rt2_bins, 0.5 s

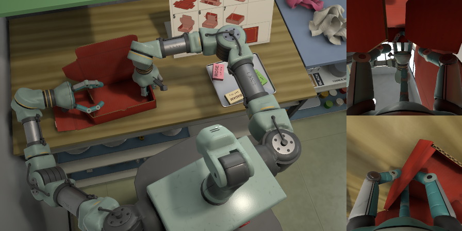R 511 -57 29, -1 -5 -100, 19 98 -6, 4, tips 0 -14 143, 6 5 141, -5 6 141. L 547 121 97, -15 -96 -25, 87 -1 -50, 68, tips 0 43 147, 41 -15 146, -33 -19 146. Base. Camera -37 176 1116, 34 -22 -91, -47 -88 4

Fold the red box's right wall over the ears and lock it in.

0 127 128 129 128 128 128 255 128 128 128 128 128 128 128 128 128 79 85 146 205 118 170 128 128 124 128 121 125 129 128 128 128 128 128 128
